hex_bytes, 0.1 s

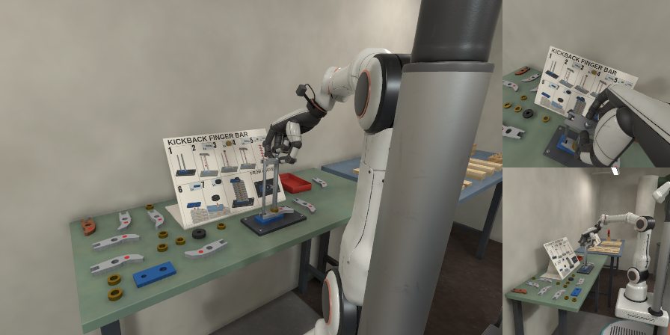R 83 247 833, -25 94 -21, -56 4 83, 15, tips 24 42 154, 25 91 156, 9 64 89, -14 61 80, -31 59 72. Base. Camera 451, 1 30 95, 100 -2 0

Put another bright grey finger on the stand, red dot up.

7AF8128D5800800800FFF800800800800800800800800800800800800800800800800800800
